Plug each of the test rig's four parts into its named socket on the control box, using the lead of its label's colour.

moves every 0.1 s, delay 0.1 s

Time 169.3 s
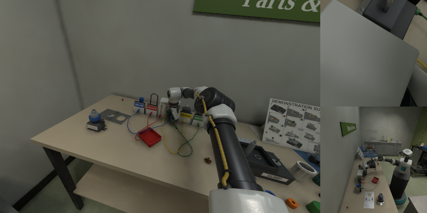C528 R530614414456586527584550478000t516536605i519557608m506545563r490542556l478542551e549539331 E457520

Rt500499500i500500501m500500501r500499500
Rt500497501i499502500m500500501r500499500
Rt500495500i499504499
Rt500491501i499509498m500499504r500500503l500500502
Rt501492501i499509498m500499507r500499504l500499503
Rt501497500i499505499m500499507r500499507l501498506
Rt501501499i500501500m500500506l501498505
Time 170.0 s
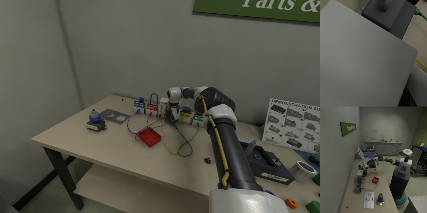C528 R529614414456586527584550478015t516525607i517567607m506543568r490541559l478541553e549539331 E457520

Ri500499501m500500504r500500504l500500503
Rm500500503r500500502l500500502
R502494496r500500502l500500502
R504489494500499499500i500499500r500500502
R509482490499497497500
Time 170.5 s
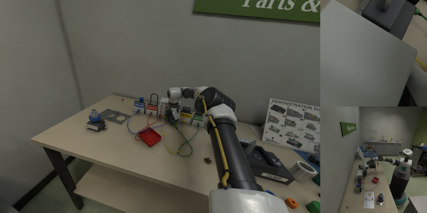C528 R530613414456586527584550478013t517527606i517567608m506543574r490540565l478540559e551537330 E457520

R512477486499494495500
R514476482500490492500
R515479479501486489500
R514484478502483487500
R511489479503480487500
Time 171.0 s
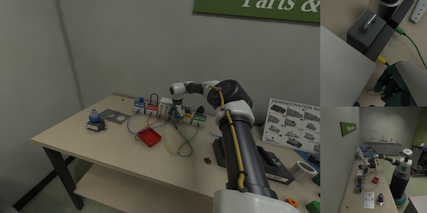C528 R537603406464591521592538494012t517527606i517566608m506543574r490540566l478539559e560528324 E457520

R510491480503479487500
R510492480503478486500
R509492481503478487500
R508492482503478487500
R507493483502479488500
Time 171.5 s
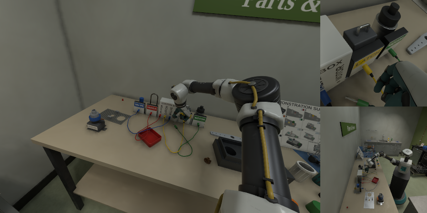C528 R543600396479597515594515532012t517527606i517566608m506543574r490540566l478539559e573525317 E457520

R506493485502482489500
R504494489502487492500
R502495492501492495500
R500497495500496497500
hold
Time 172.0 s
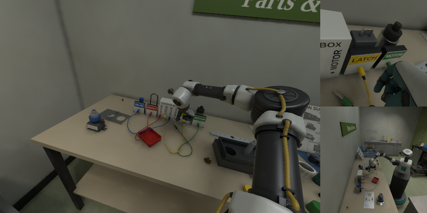C528 R545597391490599514584501554012t517527606i517566608m506543574r490540566l478539559e581529313 E457520

R500498499
hold
hold
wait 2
R501498498
hold
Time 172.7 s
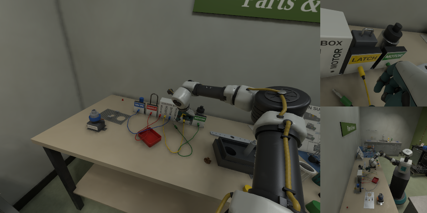C528 R546597391491599514584500555012t517527606i517566608m506543574r490540566l478539559e581529313 E457520

hold
R500498499
hold
R499500500501501500500
R498505501501503500500
R497513504500507500500
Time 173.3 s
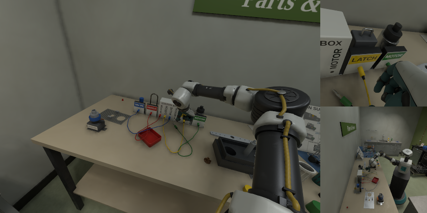C528 R545599391491599514585500553012t517527606i517566608m506543574r490540566l478539559e580528314 E457520

R496523509500513500500
R494530511501515500500
R494533510501513500500
R495531508501509500500
R498525504
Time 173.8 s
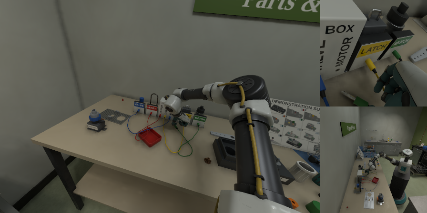C528 R543615397494598517594500534012t517527606i517566608m506543574r490540566l478539559e561526323 E457520

R499517500
R500509499
R500504499
hold
hold
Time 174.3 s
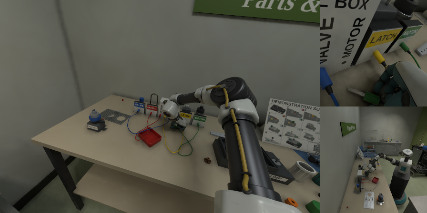C528 R543620398495598517594499534013t517527606i517567608m506543574r490540566l478539559e557528325 E457520

Rt501503501i501496500
Rt501504501i501495500
Ri501495500
Rt500503500i500494500
Ri501494500
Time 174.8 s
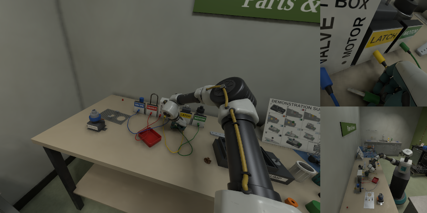C528 R543620398495598517594499534007t518531607i518563608m506543574r490540566l478539559e557528325 E457520

Ri501494499
Rt500497499i501494499
Rt500500499i500497498
Rt501512494i502488493m500500498r500500498l501500499
R500498498500501501500t502523488i504481486m500500497r500500497l501500497
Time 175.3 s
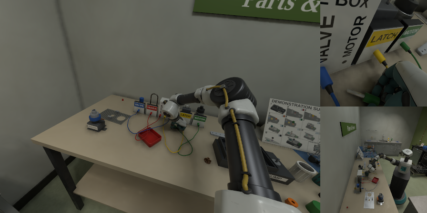C528 R543620398495598517594499534003t518532606i519557607m506543574r490540566l479539559e558529325 E457520

Rt503526484i505478483m500500497
Rt503525484i505478483m500500497r500500497
Rm500500497r500500497l500500498
Rt504525484i505477483m500500497l500500498
Rm500500497r500500497l500501498
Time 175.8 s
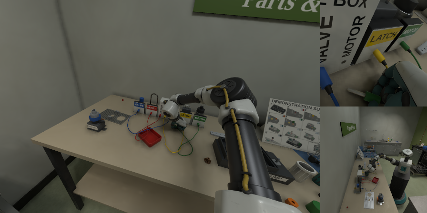C528 R543620398494598517594500533000t517535605i519557607m506543568r490540561l479540555e558529325 E457520

hold
Rt504525483i505475482m500500497r500501497l500501498
hold
hold
R500494498m500501498r500501498l500501498
R500488498500501501500
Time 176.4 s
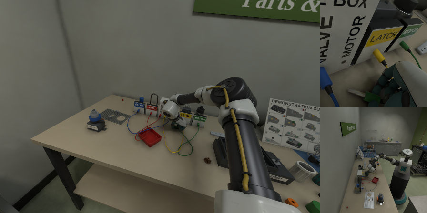C528 R543620397494598517594500533000t517535606i519557608m506544565r490541557l478541552e558528325 E457520

R499481497501505503500
R498477496501508506500m500501499r499502499
R496477494501511510500
R494480493501514513500
R493484492500516515500
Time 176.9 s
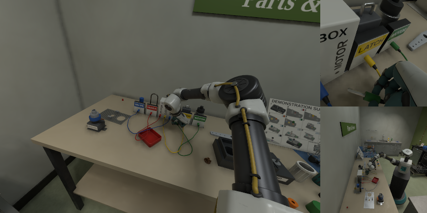C528 R541610396484597520598512518001t517535606i519557608m506545563r490543556l478542551e563526322 E457520

R492487492499516516500
R492490491498516517500
R491490491498516518500
R492490492498515516500
R492490493498513514500
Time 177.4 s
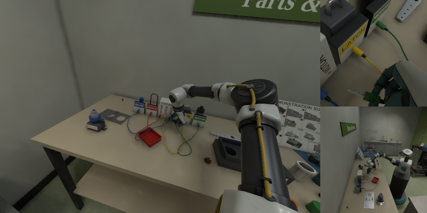C528 R536606393464590525592539492001t517535606i519557608m506545563r490543556l478542551e570527319 E457520

R494492494498509511500
R496494495498506507500
R498497497499503503500
hold
hold
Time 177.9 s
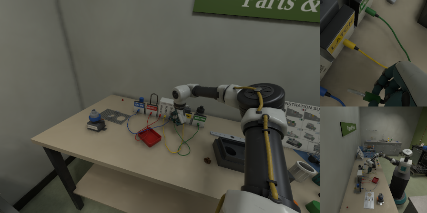C528 R533603391456585528584550479001t517535606i519557608m506545563r490543556l478542551e574529318 E457520

hold
R502503502500501500500
R503509508499503500500
R504517516498506500500
R505521522498508500500
R506519522499508500500
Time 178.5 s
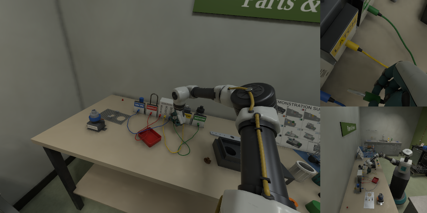C528 R534609397457586528582550473001t517535606i519557608m506545563r490543556l478542551e566531323 E457520

R506513519500506501500
R504505514
R503500510
R502498506
R501498503
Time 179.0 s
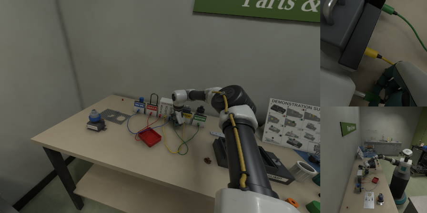C528 R537614406458586531580550467001t517535606i519557608m506545563r490543556l478542551e560535327 E457520

R501498501
hold
hold
hold
R501498502
R502498506
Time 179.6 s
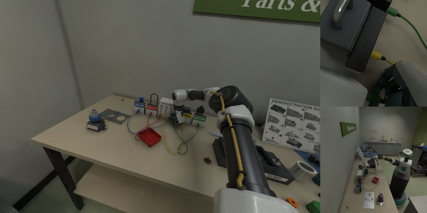C528 R537614407459586531580550468001t516535606i519557608m506545563r490543556l478542551e560535327 E457520

R503498509
R503498510
R504497513
R504499513
R504499513
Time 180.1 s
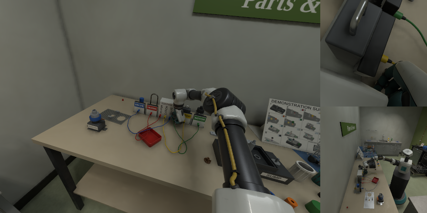C528 R538614412459586530580550467000t513536605i519557608m506545563r490543556l478542551e555539331 E457520

R504499510
R503498506
R503499504
R502499499
R500499494
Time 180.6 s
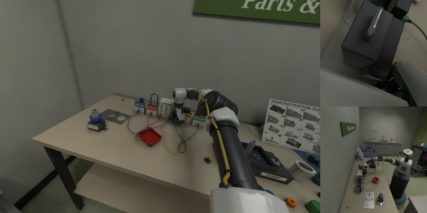C527 R539614415459586531580550467000t513536605i519557608m506545563r490543556l478542551e554541332 E457520

R500499494
hold
R501499495
hold
hold
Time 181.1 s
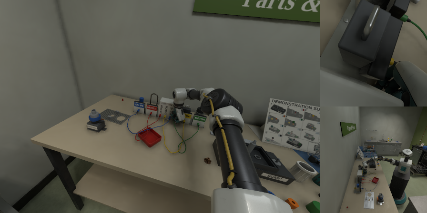C528 R538614413459586531580551468000t515536605i519557608m506545563r490543556l478542551e555539330 E457520

R500497497500500500500
hold
hold
hold
R500497497
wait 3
Rt505524484i505476481
Rt502512493i502487492
Rt500499500i500499500
Rt500498500i500502500
Rt500495501i499503500
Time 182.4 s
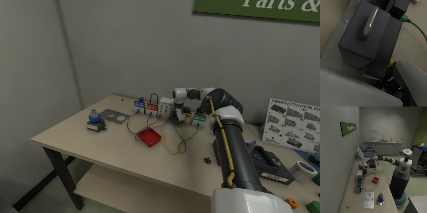C528 R538614413459586531580550468003t515534606i519559609m506545563r490543556l478542551e555539329 E457520

Rt500489500i499512499m500499503r500498502l500499502
R500498498t501487499i498515498m500499506r500499504l501498503
Rt501491500i498512499r500498507l501498506
Rt501497500i498504499m500500506l500500504
Ri499501500m500500506r500500504l500499503
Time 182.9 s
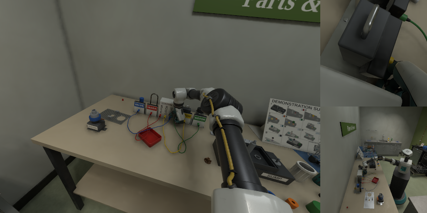C528 R538614413459586531580550468022t516521606i517572607m506544569r490541562l478540556e555539330 E457520

Rr500500502l500500502
Rr500500502
Rr500500502l501500502
R503495496r500500502
R506491494499500500500
R508481489497500500500r500499501
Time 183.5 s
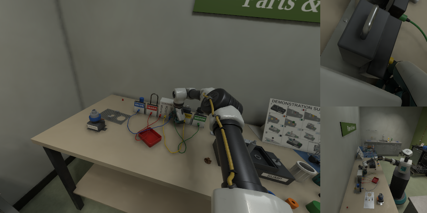C528 R538613412459586531580550467021t516522606i517571607m506544574r490541565l479539559e555539329 E457520

R510470484496500500500
R507460477495500500500
R503453472493500500500
R498451468493500499500i500499500
R495450466493499499500
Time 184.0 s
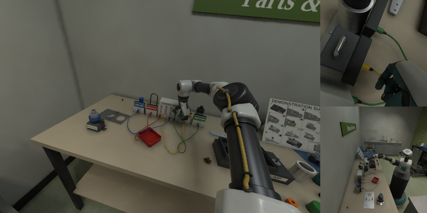C528 R542596402459588523580547463021t516522606i517572607m506544574r490540566l479539559e563528323 E457520

R493450464494499499500
R493450464495499499500
R494453465496498499500
R495457469496498499500
R496467476497499499500
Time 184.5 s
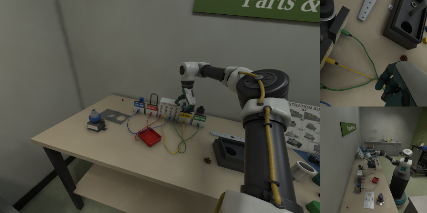C528 R539572385460590515581543461021t516522606i517571607m506544574r490540566l479539559e569517314 E457520

R497478483498499499500
R499488490
R500494495
hold
hold
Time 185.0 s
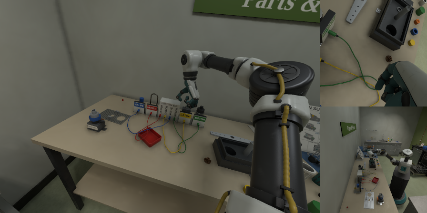C528 R538564379461591513582541460021t516522606i517571607m506544574r490540566l479539559e570515311 E457520

hold
hold
R499498498
hold
hold
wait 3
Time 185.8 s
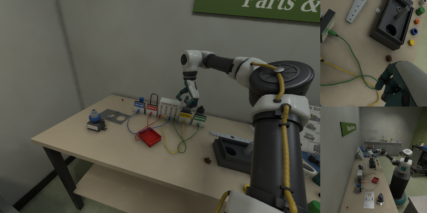C528 R538564379461591513582541460021t516522606i517571607m506544574r490540566l479539559e569515312 E457520

hold
hold
hold
hold
hold
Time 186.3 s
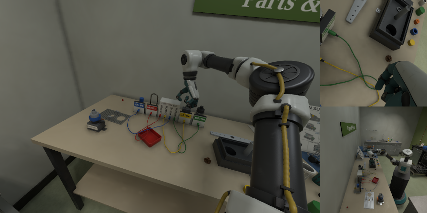C528 R538564379461591513582541460021t516522606i517571607m506544574r490540566l479539559e569515312 E457520

done
